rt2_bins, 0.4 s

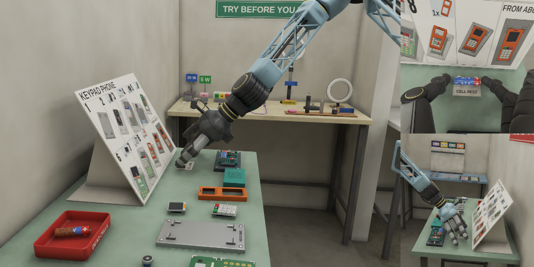R 652 -414 35, 64 -23 -73, -33 -94 0, 68, tips 0 -49 176, 30 125 157, 0 42 178, -30 125 157. Camera 834 568 387, -22 -94 -27, -97 22 2

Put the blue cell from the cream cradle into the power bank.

0 128 128 127 128 128 128 179 128 129 127 128 127 129 128 125 127 128 128 128
